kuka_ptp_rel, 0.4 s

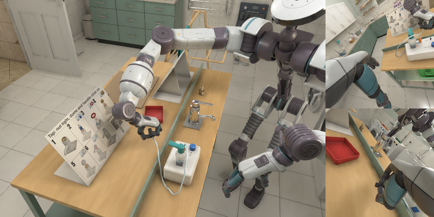R joints 122 41 -122 71 -43 90 43, 716 -306 57, -1 8 -100, -90 43 5, 0, tips 23 44 132, 27 71 135, 9 54 80. L joints 97 57 -61 107 75 -68 13, 753 230 232, 0 0 -100, -83 56 0, 119, tips 22 14 152, 30 -130 154, 6 -130 154. Torso joints 447. Base. Camera 1320 396 985, -55 -56 -62, -72 70 0

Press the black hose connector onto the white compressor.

R: PTP_REL {A1 0.39, A2 7.92, A3 3.75, A4 7.08, A5 4.38, A6 -5.47, A7 -7.26}
R: SET_middle({middle_x 0.0, middle_y 2.0, middle_z -0.3})
L: PTP_REL {A1 -0.18, A2 0.12, A3 -0.01, A4 -0.06, A5 0.08, A6 0.19, A7 -0.15}
